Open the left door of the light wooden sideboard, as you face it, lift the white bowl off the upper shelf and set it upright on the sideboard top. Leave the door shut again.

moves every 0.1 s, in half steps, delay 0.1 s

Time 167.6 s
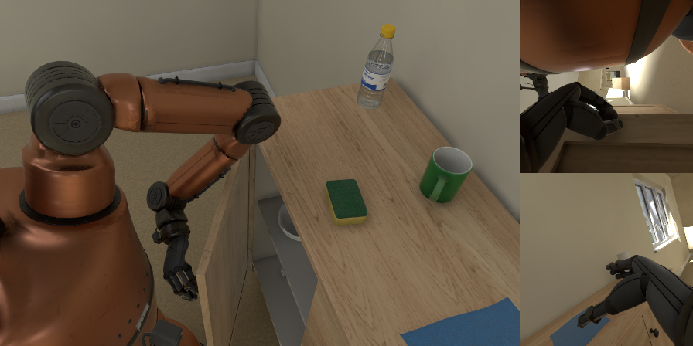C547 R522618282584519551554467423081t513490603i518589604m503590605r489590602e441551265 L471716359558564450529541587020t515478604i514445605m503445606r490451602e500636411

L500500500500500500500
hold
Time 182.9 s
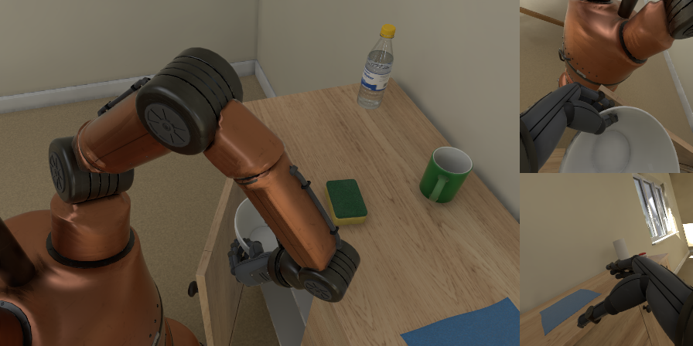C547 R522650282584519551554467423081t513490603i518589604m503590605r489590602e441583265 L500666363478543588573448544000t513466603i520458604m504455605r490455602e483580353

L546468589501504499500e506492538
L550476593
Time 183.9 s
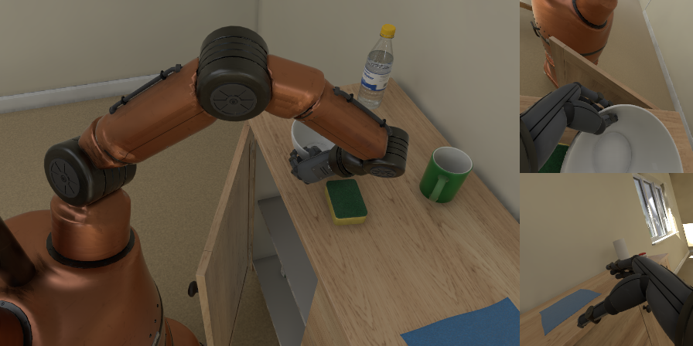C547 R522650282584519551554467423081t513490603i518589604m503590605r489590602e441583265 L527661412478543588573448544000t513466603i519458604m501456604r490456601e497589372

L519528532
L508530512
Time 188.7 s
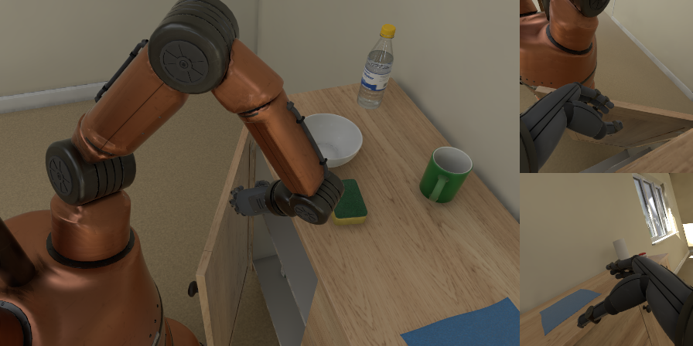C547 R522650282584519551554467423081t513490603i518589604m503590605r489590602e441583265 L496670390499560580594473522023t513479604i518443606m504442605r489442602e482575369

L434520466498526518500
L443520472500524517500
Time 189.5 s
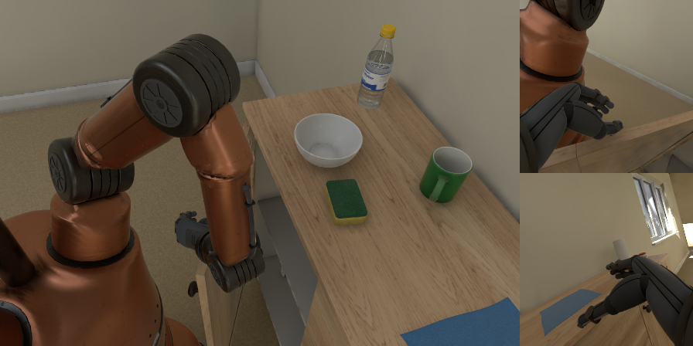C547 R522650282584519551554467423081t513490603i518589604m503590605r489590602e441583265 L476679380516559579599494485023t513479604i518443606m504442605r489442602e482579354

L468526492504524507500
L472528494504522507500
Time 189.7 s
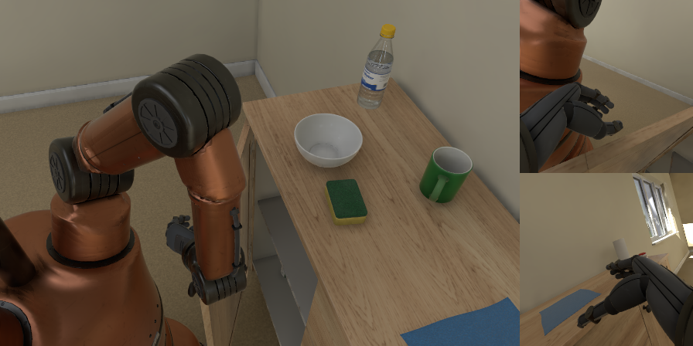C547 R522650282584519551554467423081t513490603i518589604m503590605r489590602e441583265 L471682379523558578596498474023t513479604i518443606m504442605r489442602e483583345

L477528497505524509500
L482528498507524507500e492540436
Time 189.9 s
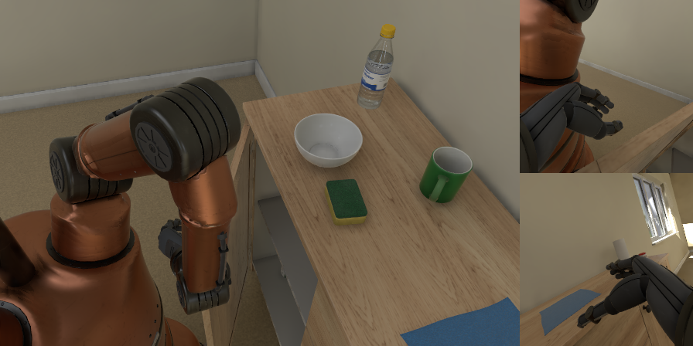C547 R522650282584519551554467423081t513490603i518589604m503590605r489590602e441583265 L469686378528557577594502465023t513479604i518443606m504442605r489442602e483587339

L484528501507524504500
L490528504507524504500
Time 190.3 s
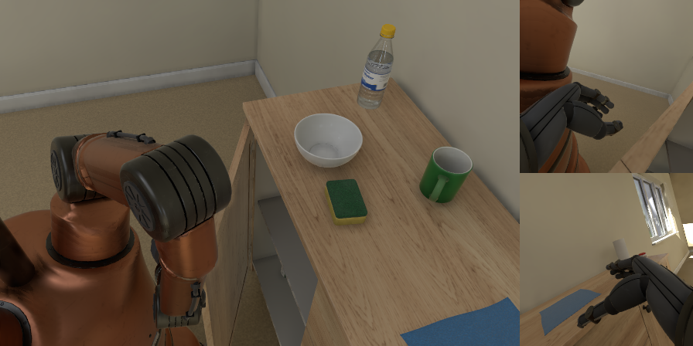C547 R522650282584519551554467423081t513490603i518589604m503590605r489590602e441583265 L468692379540554574585507448023t513479604i518443606m504442605r489442602e480597325

L510522513507524502500
L511518512506522500500
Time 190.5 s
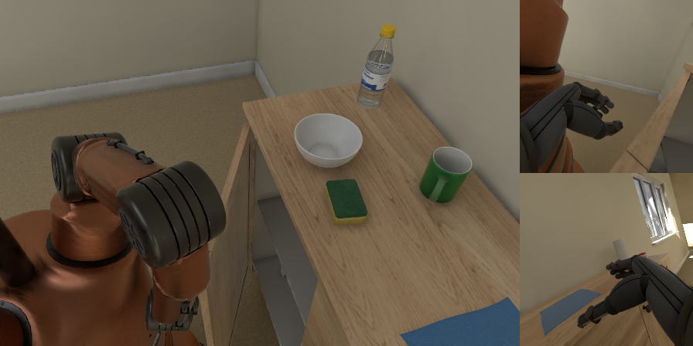C547 R522650282584519551554467423081t513490603i518589604m503590605r489590602e441583265 L469694380545553572581510443023t513479604i518443606m504442605r489442602e479599323

L510512507504516502500
L506504503
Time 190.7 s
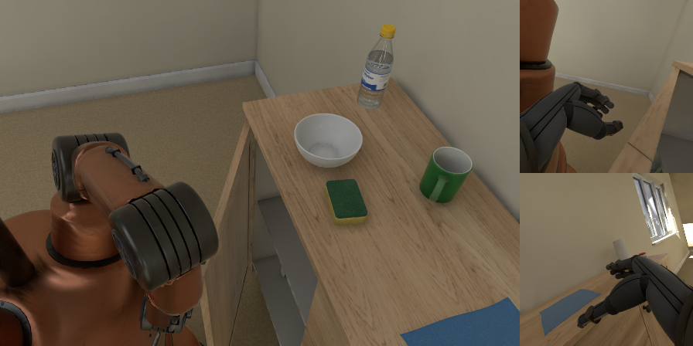C547 R522650282584519551554467423081t513490603i518589604m503590605r489590602e441583265 L470696381551551569576511436023t513479604i518443606m504442605r489442602e477605318

hold
hold
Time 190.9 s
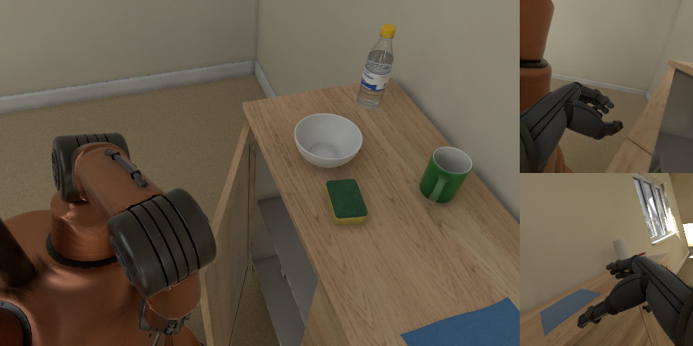C547 R522650282584519551554467423081t513490603i518589604m503590605r489590602e441583265 L471696381551551569576512436023t513479604i518443606m504442605r489442602e477605318

hold
L508500500500506500500
L518500499500512497500
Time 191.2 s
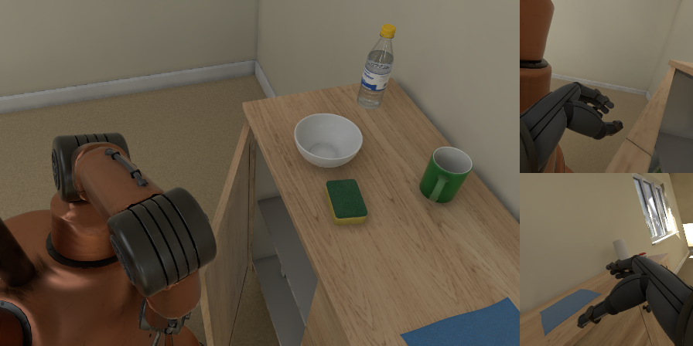C547 R522650282584519551554467423081t513490603i518589604m503590605r489590602e441583265 L471696381551551569575512435023t513479604i518443606m504442605r489442602e477605317

L524498496502516496500
L528498498502516496500
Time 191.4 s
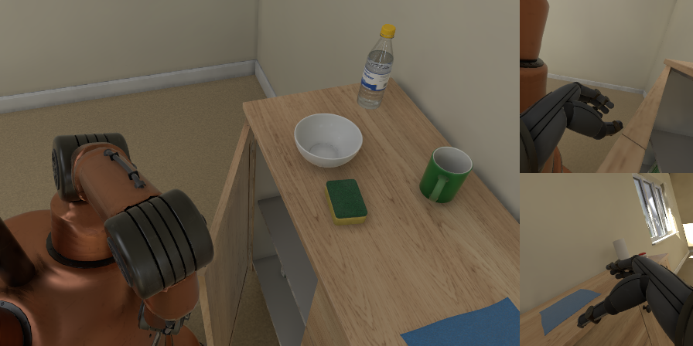C547 R522650282584519551554467423081t513490603i518589604m503590605r489590602e441583265 L473696381556551566572511431023t513479604i518443606m504442605r489442602e475605316

L535496497500518497500
L545496496497518497500
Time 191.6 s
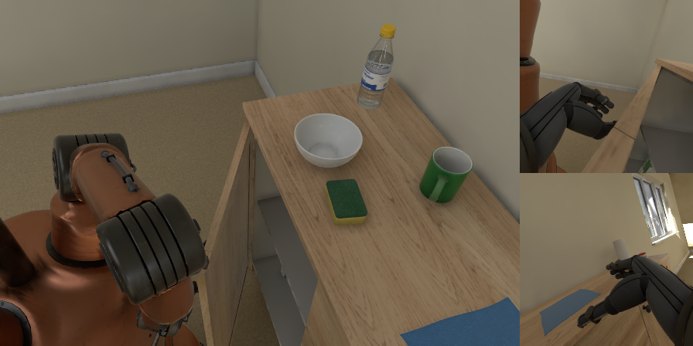C547 R522650282584519551554467423081t513490603i518589604m503590605r489590602e441583265 L476696380559550564569510428022t512478604i518443606m504442605r489442602e474605315

L564496495496516496500t500502500e494488503
L579498497493516496500
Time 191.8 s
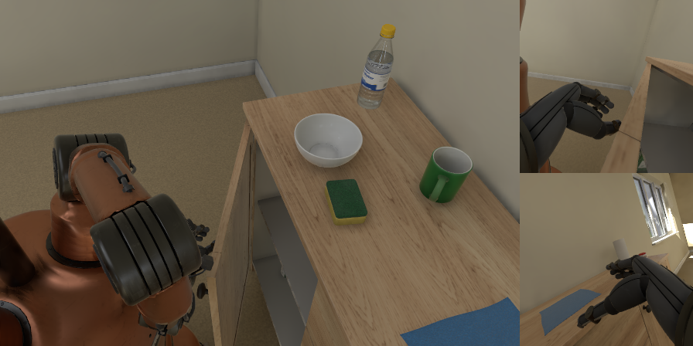C547 R522650282584519551554467423081t513490603i518589604m503590605r489590602e441583265 L483695379565550558563509422022t512477604i518443606m504442605r489442602e473603315

L592500501489514497500
L596500506487508498500t501502501
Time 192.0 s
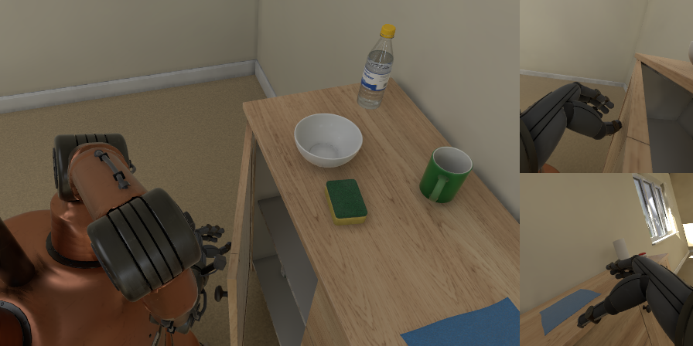C547 R522650282584519551554467423081t513490603i518589604m503590605r489590602e441583265 L492695379569550552558505419023t512478604i518443606m504442605r489442602e475602318

L589500507489506497500
L576500508489504497500
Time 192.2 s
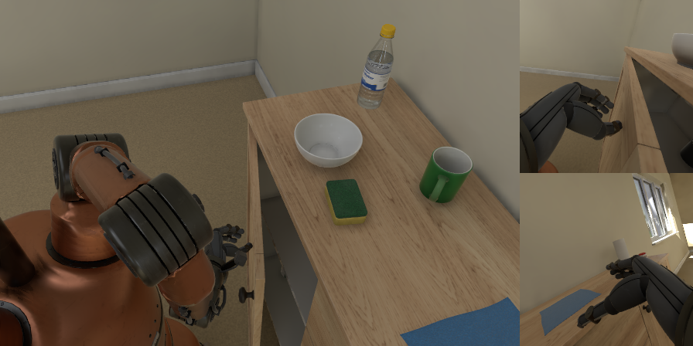C547 R522650282584519551554467423081t513490603i518589604m503590605r489590602e441583265 L503695380570552548556501417024t512479604i518443606m504442605r489442602e479600322

L559500510492502497500
L548500510494502497500t500499500
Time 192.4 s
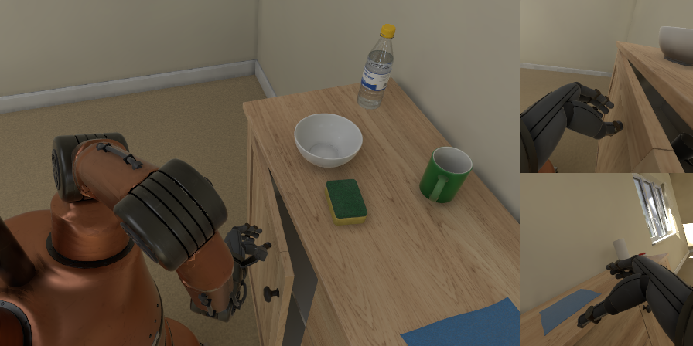C547 R522650282584519551554467423081t513490603i518589604m503590605r489590602e441583265 L511695380571554546555497417024t513480605i518443606m504442605r489442602e481599325

L538500508494502497500
L531500507
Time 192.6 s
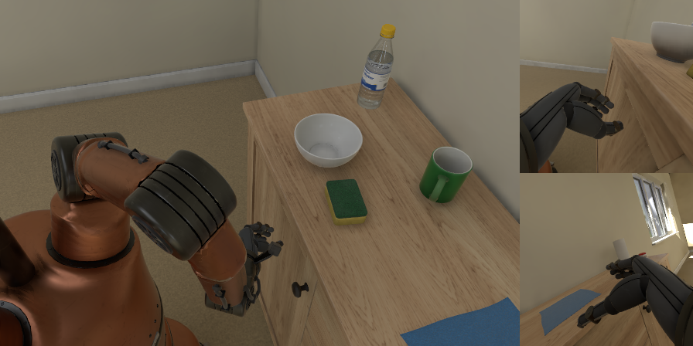C547 R522650282584519551554467423081t513490603i518589604m503590605r489590602e441583265 L516696381572554544555495416024t513479605i518443606m504442605r489442602e483598327

L525500506497500497500
L520498506
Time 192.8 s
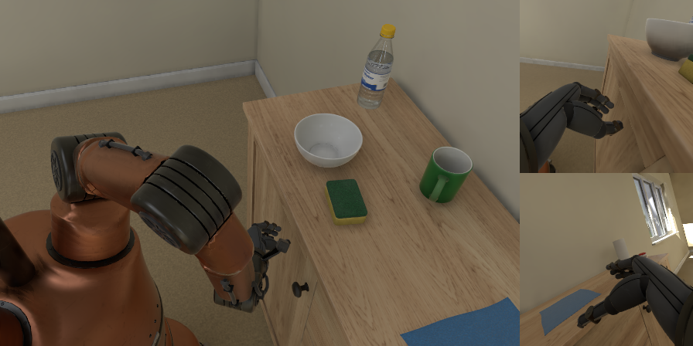C547 R522650282584519551554467423081t513490603i518589604m503590605r489590602e441583265 L519696382572554543555494416024t513479605i518443606m504442605r489442602e484599328

L511498503
hold
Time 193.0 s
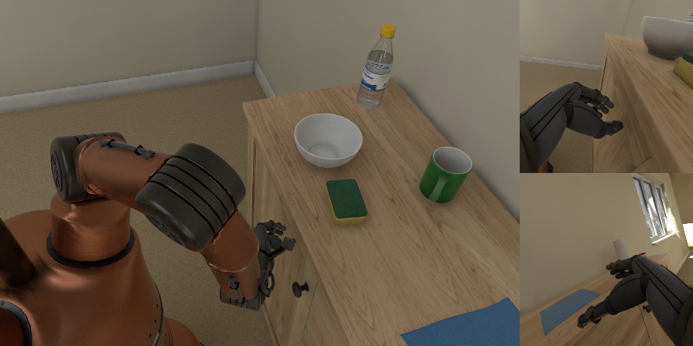C547 R522650282584519551554467423081t513490603i518589604m503590605r489590602e441583265 L521696382573553543555493417024t513479605i518443606m504442605r489442602e485599329

hold
hold
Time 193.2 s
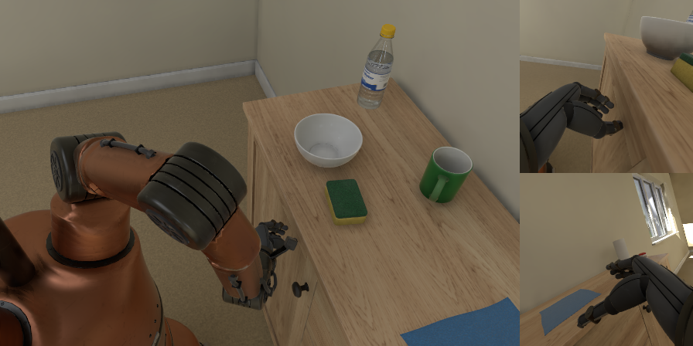C547 R522650282584519551554467423081t513490603i518589604m503590605r489590602e441583265 L521696383573553543555493417024t513479605i518443606m504442605r489442602e485599329

hold
L486508500497500506500t500505500i500495500m500495500r500495500e496500496
L472516499495500510500t500517500i500483500m500485500r500488501
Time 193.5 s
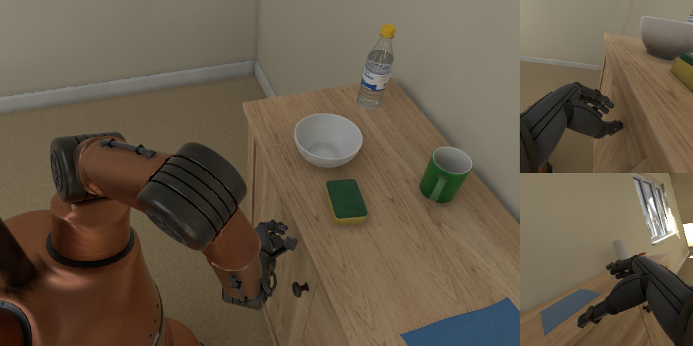C547 R522650282584519551554467423081t513490603i518589604m503590605r489590602e441583265 L520696383572555543555493417025t513480605i518442606m504441605r489441602e484599328

L455522496495502515500t500527500i500473500m500476501r500477501
L442524494495502518500t500525498i500474498m500478501r500478500
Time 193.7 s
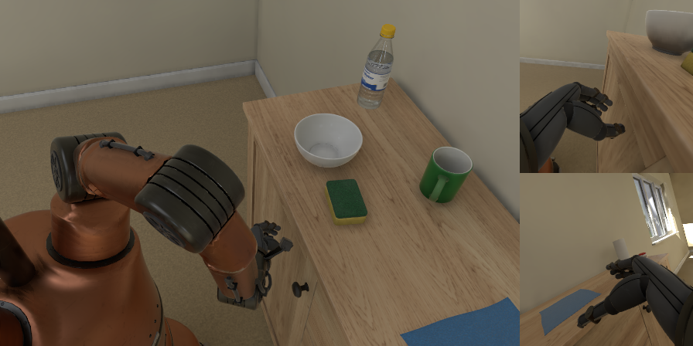C547 R522650282584519551554467423081t513490603i518589604m503590605r489590602e441583265 L515699382569559541555495416054t513494606i518426607m504428606r489429604e484599328

L437522491495500518500t500516497m500482499r500483499
L438516490495500515500r500490499
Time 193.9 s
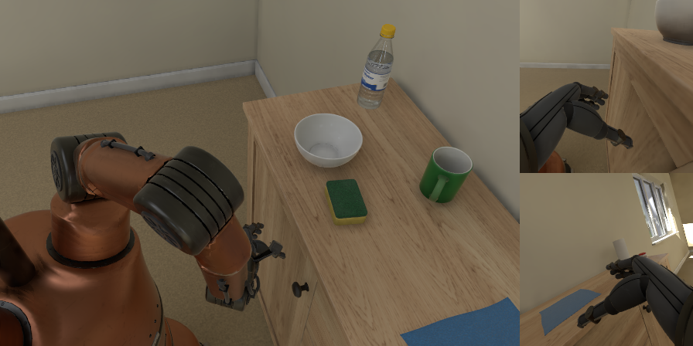C547 R522650282584519551554467423081t513490603i518589604m503590605r489590602e441583265 L508702381565565540555497416080t513508604i518413605m504415606r489416603e484599327

L451510492497500511500r500494499
L466506493497500508500
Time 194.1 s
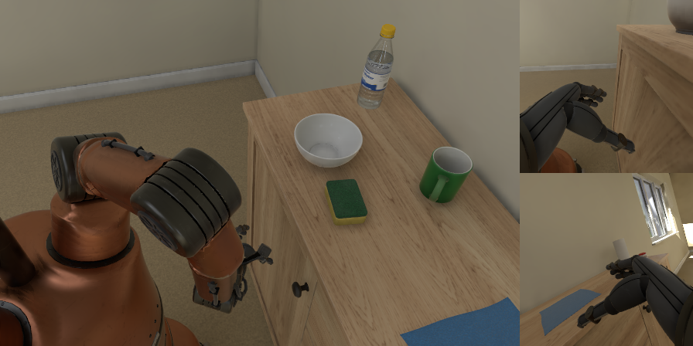C547 R522650282584519551554467423081t513490603i518589604m503590605r489590602e441583265 L502703380562568539555498416080t513510603i518411604m504411605r489411603e483599327

L482502495t500501500
hold
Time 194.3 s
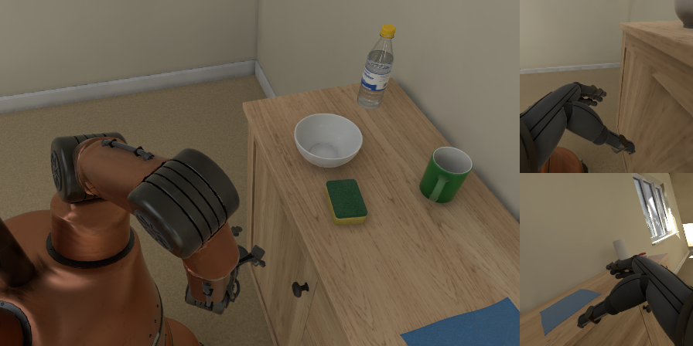C547 R522650282584519551554467423081t513490603i518589604m503590605r489590602e441583265 L500703380561569538555499416080t513510603i518411604m504410605r489410602e483599327

hold
hold
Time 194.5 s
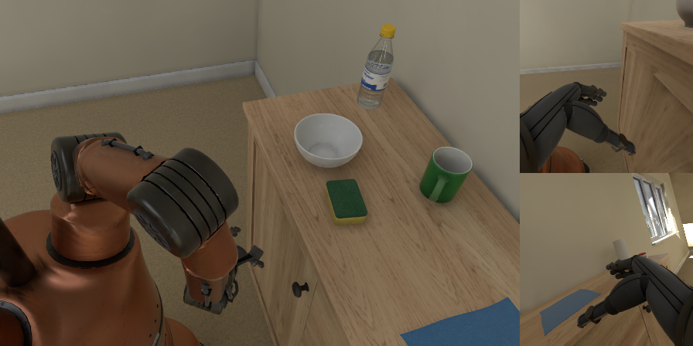C547 R522650282584519551554467423081t513490603i518589604m503590605r489590602e441583265 L500703380561570538555499416080t513511603i518411604m504410605r489410602e482599327

hold
hold
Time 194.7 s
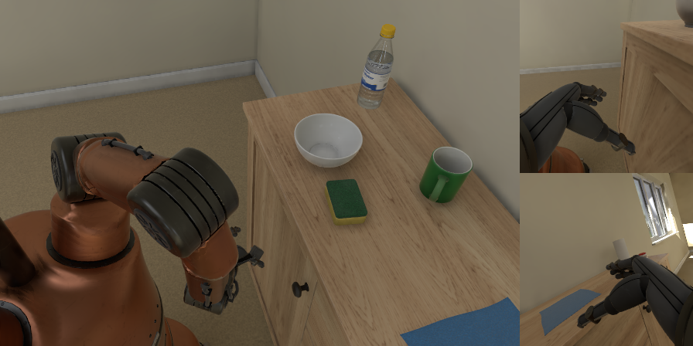C547 R522650282584519551554467423081t513490603i518589604m503590605r489590602e441583265 L500703380561570538555499416080t513511603i518411604m504410605r489410602e483599327

hold
hold
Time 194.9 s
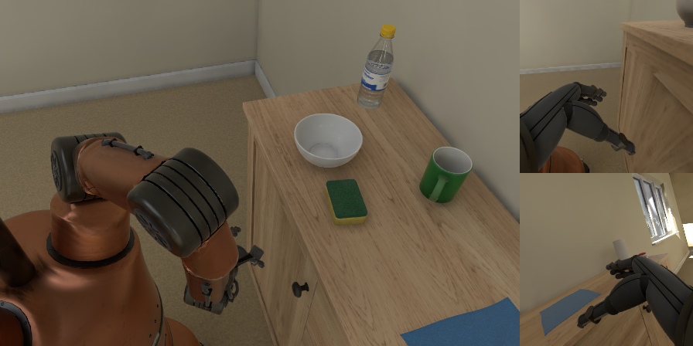C547 R522650282584519551554467423081t513490603i518589604m503590605r489590602e441583265 L500703380561570539555499416080t513511603i518411604m504410605r489410602e483598327

hold
hold
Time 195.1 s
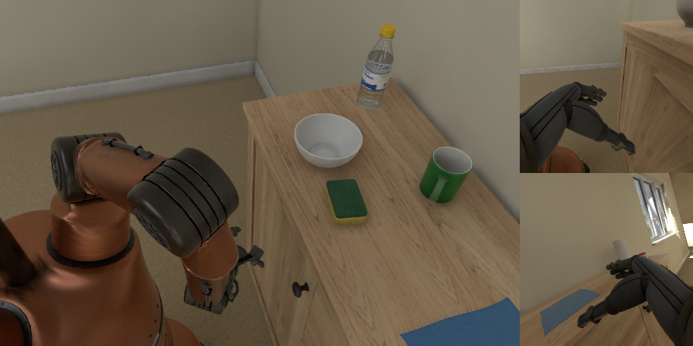C547 R522650282584519551554467423081t513490603i518589604m503590605r489590602e441583265 L500703380561570539555499416080t513511603i518411604m504410605r489410602e483598327

done
